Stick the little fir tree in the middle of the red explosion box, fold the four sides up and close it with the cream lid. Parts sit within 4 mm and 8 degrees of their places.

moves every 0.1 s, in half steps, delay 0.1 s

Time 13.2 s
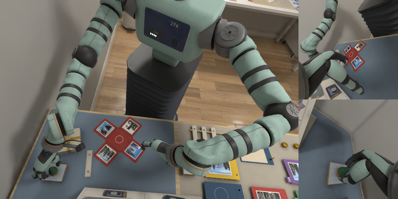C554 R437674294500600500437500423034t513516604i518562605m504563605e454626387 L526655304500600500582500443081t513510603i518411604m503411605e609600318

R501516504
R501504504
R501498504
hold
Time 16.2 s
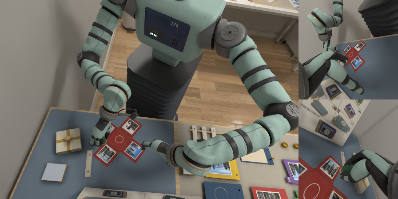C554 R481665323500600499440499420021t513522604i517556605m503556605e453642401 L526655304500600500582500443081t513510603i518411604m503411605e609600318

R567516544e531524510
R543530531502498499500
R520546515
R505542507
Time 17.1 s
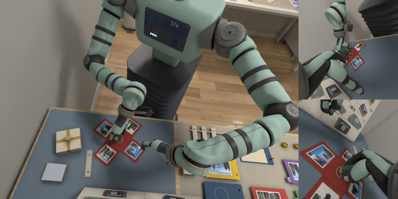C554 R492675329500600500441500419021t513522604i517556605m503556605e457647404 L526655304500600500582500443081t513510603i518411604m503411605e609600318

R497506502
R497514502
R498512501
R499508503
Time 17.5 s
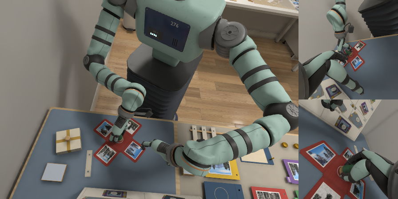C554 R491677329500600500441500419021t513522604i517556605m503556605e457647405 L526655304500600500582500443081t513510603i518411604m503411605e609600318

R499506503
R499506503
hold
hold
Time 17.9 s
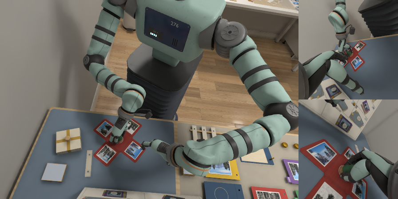C554 R491679329500600500441500419021t513523604i517556605m503556605e457647405 L526655305500600500582500443081t513510603i518411604m503411605e609600318

R499498503t500504499i500496499
R499496503t500501500i500499500m500499500
Rt500499500i500501500m500501500
Rt500499500i500502500m500502500
Rt500498500i500502500m500502500
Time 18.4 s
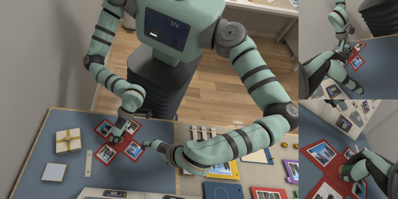C554 R491679329500600500441500419024t513521604i518557606m503557605e457647405 L526655304500600500582500443081t513510603i518411604m503411605e609600318

Rt500498500i500503500m500503500
Rt500495500i500507500m500506500
R499494503t500493500i500508500m500508500
R499482503
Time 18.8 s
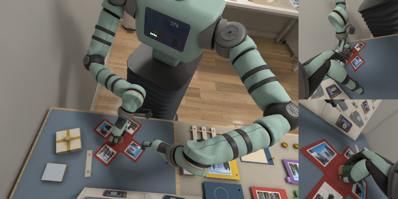C554 R491679329500600500442500419035t513516604i518564606m503563605e457647405 L526655304500600500582500443081t513510603i518411604m503411605e609600318

R499462503t500496500e500492490
R500430500e507488483
R498410501e510484476
R499438503e504484481
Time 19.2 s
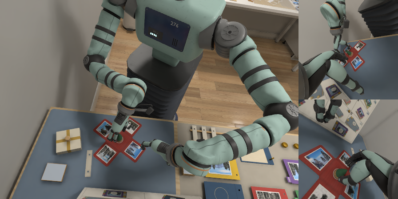C554 R491665329501600500442500419041t513513604i518566606m503567605e458645402 L526655304500600500582500443081t513510603i518411604m503411605e609600318

hold
R499494503
hold
hold
Li499500500m500506500
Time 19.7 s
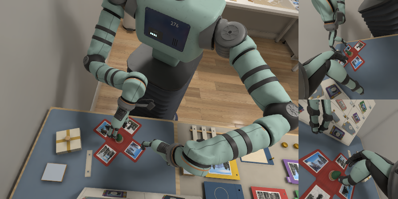C554 R491663329501600500442500419041t513513604i518566606m503567605e458645401 L526655304500600500582500443081t513510603i518411604m503411605e609600318

Li498500500m500528495
Li496500500m501547477
Li496500500m501543464
Lm503523467
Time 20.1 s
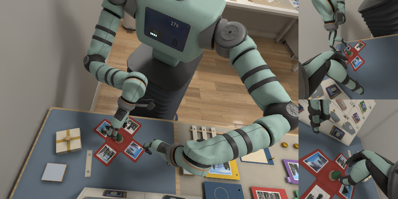C554 R491663329500600500442500419041t513513604i518566606m503567605e458645401 L526655304500600500582500443064t513510603i514411604m504456584e609600318

hold
Lm500502493
Lm500501495
hold
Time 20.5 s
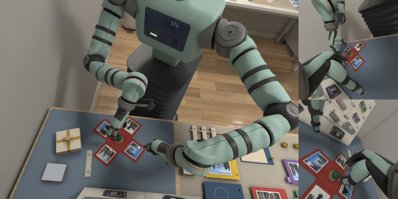C554 R491663329500600500442500419041t513513604i518566606m503567605e458645401 L526655304500600500582500443060t513511603i513412604m505464565e609600318

Rt500497501i500504501m500496499
Rt500490501i498511501m500485491
Rt500483500i496517499m501475476
Rt500481498i496517497m502475465
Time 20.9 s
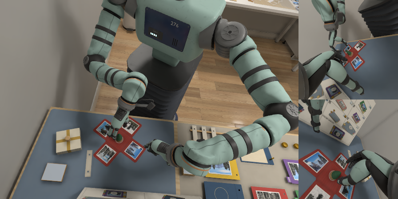C554 R491663329500600500442500419048t513503605i516577606m504551594e458645401 L526655304500600500582500443060t513511603i513412604m505464563e609600318

Rt500486498i497512497m501487470
Rm501495482
hold
Rm500499497
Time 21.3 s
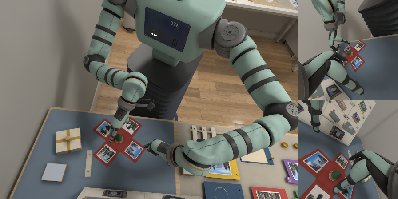C554 R491663329500600500442500419061t512490603i513589604m505537565e458645401 L526655304500600500582500443060t513511603i513412604m505464563e609600318

hold
R505496511502500499500e497498499 L496502505t500497501i500503501
R521494541505500497500e496502505 L483526517501500502500t500492501i500508498
R536494570510498493500e497508509 L468548527502500503500t500489497i500512493
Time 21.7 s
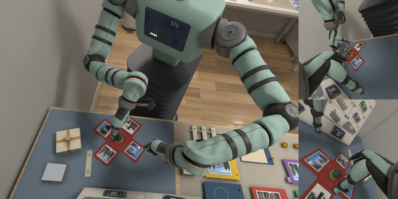C554 R494663333502600502442502419061t512490603i513589604m505536563e458645402 L524658306500600501582501442055t513507604i513417605m505464563e608602318

R540500575512498492500e496508508 L464556532502500503500t500488492i500512488
R533510562511498495500e491500504 L464558532502500503500t500489488i500503494
R519530538e474486498 L464556532501500504500t500496493i500503494
R507548517e471486500 L464556532501500504500t500498496i500500499
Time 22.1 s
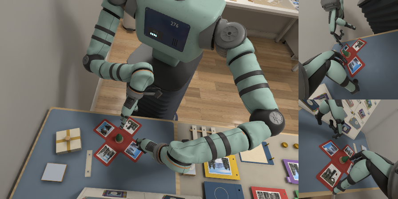C554 R500665345505600508443509418061t513490603i513589604m505536563e457646403 L517669312498600503582503442036t513494595i513427596m505464563e603609318

R502554506e483496507 L468552527502500503500t500496500i500506498m500500499
R501552504e490502510 L476544521502500503500t500499498i500501499m500499500
R499538503 L487532514t500497500i500504499m500500499
R499522503 L497520507t500493500i501507499m500500497
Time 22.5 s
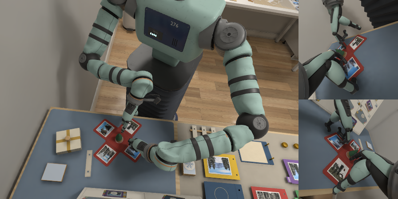C554 R501678346505599509443510418061t512490603i513589604m505536563e452645405 L511682317495600505581506442032t513491593i513431593m505463562e597619320

R499510503 L499508503t500501499i500498499m500500501
Lm500500501
Lt500503499
hold
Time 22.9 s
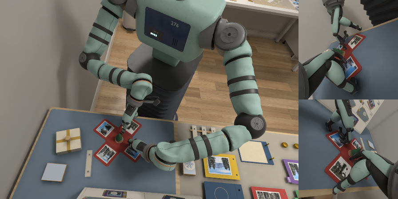C554 R501679346505600508443510418061t512490603i513589603m505536563e452645405 L511683317495600504581506442032t513491592i513430592m505463562e597619320

Lt500502500
Ri500499500
hold
R501498502
Lt501502500
Lt501502501
hold
Ri500498501
R500498500i500496501 Lt500502501
Ri500495501
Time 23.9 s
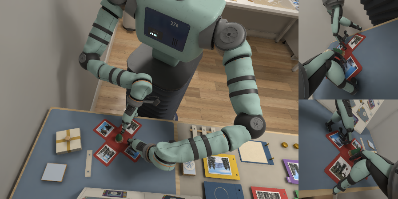C554 R501679346505600508443510418060t512489603i513588604m505536563e452645405 L511683317495600504581506442033t513492592i513429592m505463562e596619320

Ri501494502
Ri501494502
Ri501493502
Ri501492502
R501498502502500499500i501492502
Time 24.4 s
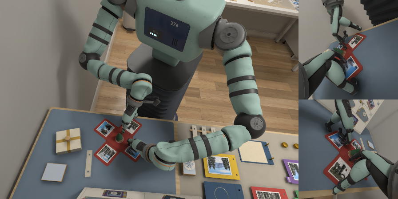C554 R501679346505600508443509418059t512489603i513585605m505536563e452645405 L511683317495600504582506442033t513492592i513429592m505463562e596619320

Ri501492502 Lt500503501
hold
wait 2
R501502504 L496500505
L491498508501500502500
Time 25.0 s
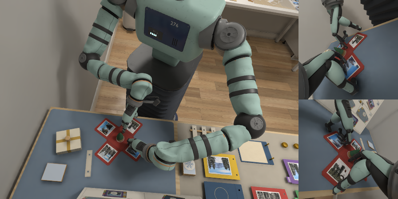C554 R501679346505600508443510418057t512490603i513581606m505536563e452645405 L510682317495600504582506442034t513492592i513429592m505463562e596619320

Ri500495501 L491498508
L493498507t500500501
L495494506t500499501
L495488506t500498501
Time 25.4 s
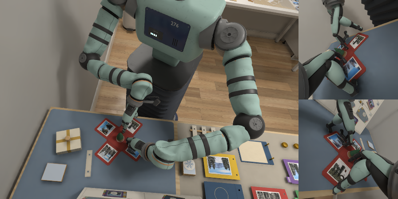C554 R501679346505600508443509418057t512490603i513582606m505536563e452645405 L509682318495600504582506443036t513495592i513429592m505463562e596620320

Ri500496501 L495482506t500497500
L493474507
Ri501497500 L491468508t501496498
Ri502498500 L488466511t501496498
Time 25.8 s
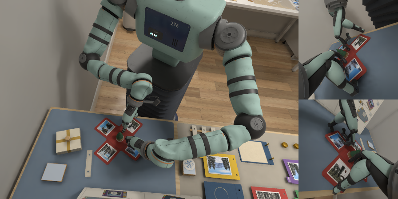C554 R501679346505600508443509419056t513490603i511580606m505536563e452645405 L508679318495600504582507443036t512495593i513429592m505463562e595617319

Ri502499500 L486466512
R501502502i502499500 L485466513
Ri502499501 L483468514t500501500
Ri503499501 L480470514
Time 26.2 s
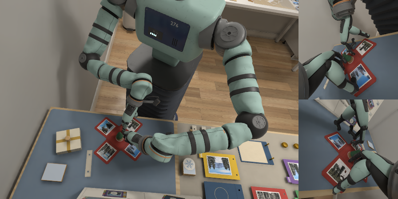C554 R501679346505600508443509419056t513490603i512581605m505536563e452645405 L505673321495600504581507442032t513491592i513429592m505463562e594615318

Ri503498501 L476472519e481484494
L470474523e475484493
Ri503499500 L463478528
L458482531
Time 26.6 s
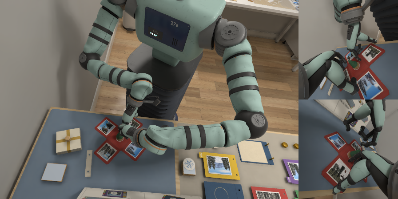C554 R501679346505600508443509419056t513490603i513580606m505536563e452645405 L499666325495600504582507442033t513492592i513429592m505463562e588611316

L457488532
L458496531
L462504529
L468510524
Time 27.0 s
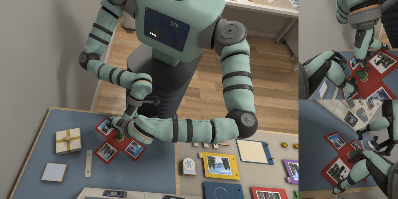C554 R501679346505600508443509419056t513490603i513581605m505536563e452645405 L490665331495600504581507442034t513492592i513429592m505463562e582611316

Ri502498501 L481506515
L495498506498500501500
L498480504497504499500
L492468506497510495500
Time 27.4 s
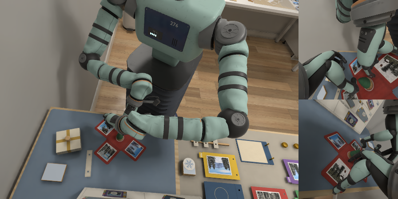C554 R501679346505600508443509419056t513490603i513581606m505536563e453645405 L486666334495600504581507442034t513492592i513429592m505463562e577612317

L484476511495520489500
L476490514493528486500
L471500515491530484500
L473504517491532484500
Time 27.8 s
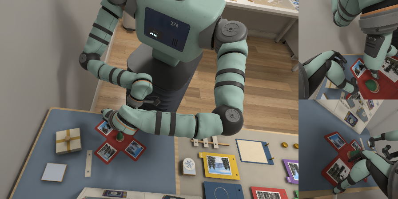C554 R501679346505600508443509419056t513490603i514581606m505536563e453645405 L482662336504600499571497429034t513492592i513429592m505463562e564608318

L471510518491532484500
Ri501499500 L468518517490530482500
L461536517490530482500
L456550518490532485500
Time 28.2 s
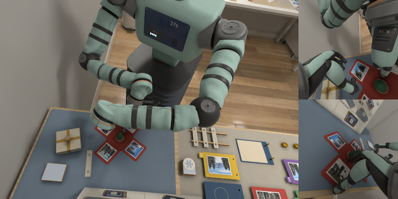C554 R501679346505600508443509419056t513490603i514581606m505536563e452645405 L476665339514599492553486416034t513492592i513429592m505463562e551607322

L458556517491530487500
L464554515492524488500
L481542511493514493500
Ri500498500 L496528505
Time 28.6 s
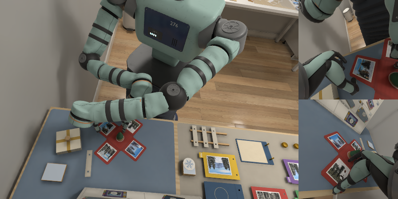C554 R501679346505600508443509418056t513490603i514581606m505536563e453645405 L467679342523596482530476408034t513492592i513429592m505463562e529612342

L503514501
hold
Ri500497501
hold
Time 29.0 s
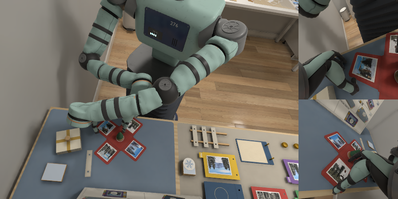C554 R501679346505600508443509418056t513490603i513581606m505536563e452645405 L466681342523595481529475408033t513492592i513429592m505463562e528613343

Ri500496501 Li499500501
hold
Ri500496501
L503494501
L502460499
L502418499e514454464
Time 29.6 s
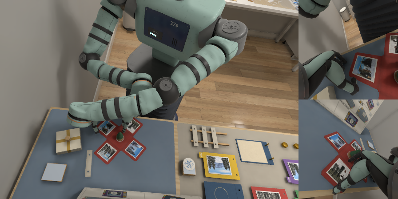C554 R501679346505600508443509418056t513490603i513580606m505536563e452645405 L467680343523595481529474408033t513492592i512429593m505463562e528613343

L511406498501498502500e523446455
L522414492502496503500
Ri500498500 L545442477503488505500
L569472462506482508500
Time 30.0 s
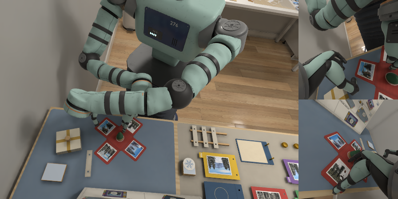C554 R501679346505600508443509418056t513490603i513580606m505536563e452645405 L471661340521596482534475409033t513492592i512429593m505463562e539602329

Ri500498500 L584492452510478510500
L593502448511474512500
L596506448509474513500
L594506450509474513500e623510471
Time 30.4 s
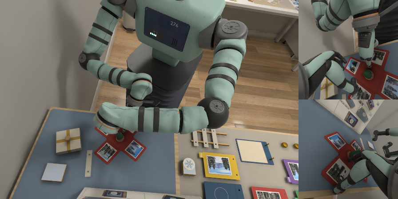C554 R501679346505600508443509418056t513490603i513580606m505536563e452645405 L487661331515598490549484415033t513492592i512429593m505463562e558604319

L586514452509474513500
L575528458509474513500
L559544466509472513500
L546558475509470513500
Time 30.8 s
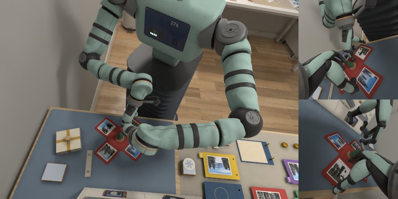C554 R501679346505600508443509418056t513490603i513581606m505536563e452645405 L506667320504600499569497427033t513492592i512429593m505463562e588610316

Ri500497501 L536564482507472514500
Ri501497501 L529562485506476513500
L518546490503486508500
L504530499
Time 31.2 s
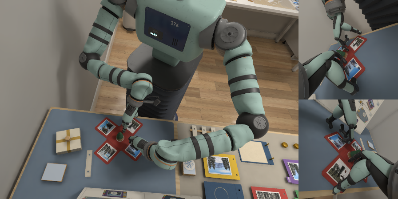C554 R501679346505600508443509418056t513490603i513581606m505536563e452645405 L512681317495600504580507440033t513492592i512429593m505463562e598619320

L499514503
L499502503500500500500
hold
Ri501498500
hold
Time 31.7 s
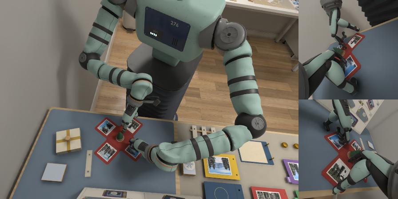C554 R501679346505600508443509418056t513490603i513581606m505536563e452645405 L512682317495600504580507441033t513492591i512429593m505463562e598620321

hold
Lt499500501
hold
Ri501497501 L491498508
R499500503 L481498515
Ri501496501 L481498515t500500501
L488498511
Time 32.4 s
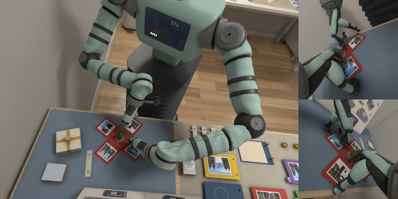C554 R501679346505600508443510419056t513490603i513581606m505536563e452645405 L510682318495600504580507441033t512492592i512429593m505463562e596620320

L494496509
L496492508
L493484507
L493476507t501497499
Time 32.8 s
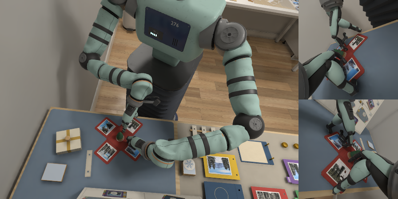C554 R501679346505600508443510419056t513490603i513580606m505536563e452645405 L509682319495600504580507441035t512494593i512429593m505463562e596620320

L492470510
L489468512t501497498
Ri502499500 L485466513t501497498
L483466514t501497498e489480491
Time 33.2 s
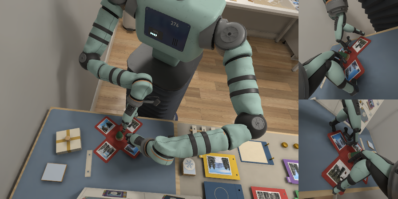C554 R501679346505600508443510419055t513490603i513578606m505536563e452645405 L508676320494600504580507441034t512493592i512429593m505463562e595617319

Ri502500500 L481468518t501497499
L479470519t501497499
L474472523
Ri502500501 L471474525
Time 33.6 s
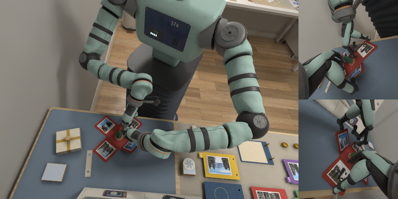C554 R501679346505600508443510419055t513490603i513578606m505536563e452645405 L504670323495600504580507440033t513491591i512429593m505463562e594613317

L463476531t501499500
L456482535
Ri502500500 L456492535
L456500535t500500501
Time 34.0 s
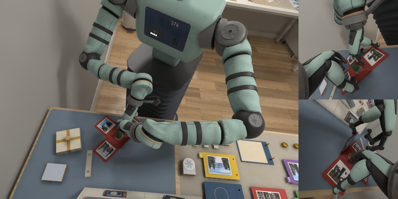C554 R501678346505600508443510419055t513490603i514578607m505536563e452645405 L496665329495600504580506440031t514490591i512429593m505463562e585612316

Ri501501499 L460502533
Ri501502499 L464506529t499501501
Ri501503500 L478506520
R501500502502500499500i501502500 Lt499500500
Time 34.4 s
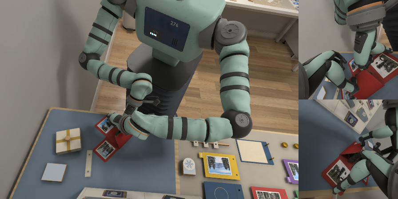C554 R501679346506600508443510419055t513490603i514579606m505536563e452645405 L488666335495600504580506440034t513493592i512429593m505463562e578613317

Ri500502500 L493492507500504500500
L490474507499508498500t500498500
L484472511497516492500
L480484516493526486500
